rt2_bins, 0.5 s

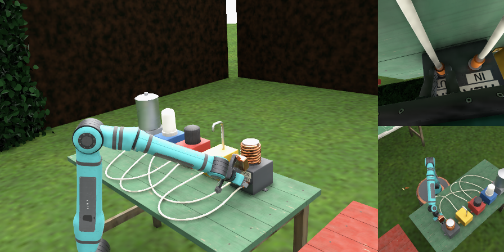R 622 -471 58, 73 -13 -67, 18 98 0, 16. Camera -646 -1195 882, 73 59 -33, 61 -79 -7

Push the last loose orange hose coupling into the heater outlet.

0 129 128 129 128 128 128 126
